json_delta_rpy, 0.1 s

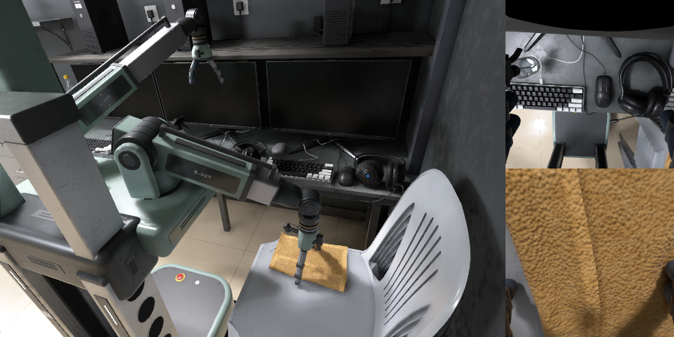R 137 -589 675, -3 1 -100, 98 -19 -3, 126, tips 0 -77 145, 12 77 145, -12 77 145. L 634 -44 1112, 0 0 -100, 0 -100 0, 126, tips 0 75 145, 12 -74 147, -12 -74 147. Camera -469 -697 1433, 77 34 -54, 34 -93 -9

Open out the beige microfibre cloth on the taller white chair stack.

{"right": {"position": {"x": -0.2, "y": 0.0, "z": 9.1}, "index": {"index_x": 0.0, "index_y": -1.3, "index_z": 0.6}}}
